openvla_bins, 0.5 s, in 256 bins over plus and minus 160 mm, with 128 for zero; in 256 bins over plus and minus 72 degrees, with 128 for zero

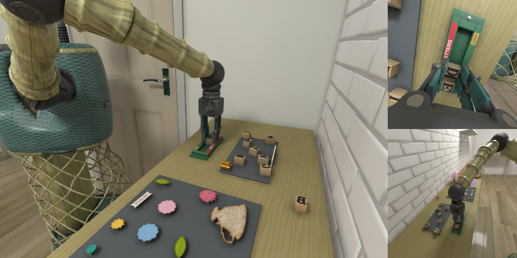R 64 25 772, 1 93 38, -90 -15 41, 28. Base. Camera 355, -1 -93 -38

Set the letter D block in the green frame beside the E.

128 128 129 128 128 128 99 128 128 128
